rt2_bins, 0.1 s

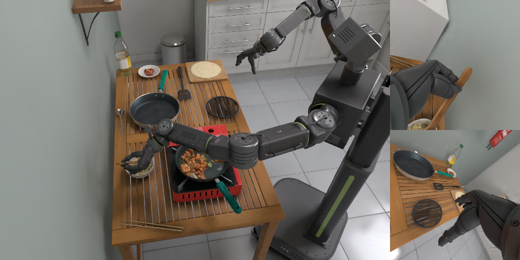R 485 -25 301, 0 0 -100, 98 -17 0, 81, tips 13 -10 103, 18 89 104, 3 90 105, -11 90 102, -24 88 86. L 591 672 233, 80 53 -29, 60 -67 44, 0, tips 14 -33 104, 18 -45 105, 3 -42 105, -10 -41 101, -23 -72 92. Camera -32 1091 1108, 42 -57 -71, -81 -58 -1

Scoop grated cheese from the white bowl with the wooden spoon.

0 128 128 128 128 128 128 0 128 128 128 128 128 128 128 128 128 128 128 128 128 128 128 129 128 125 132 129 128 255 128 128 128 128 128 128 128 128 128 128 128 128 128 128 128
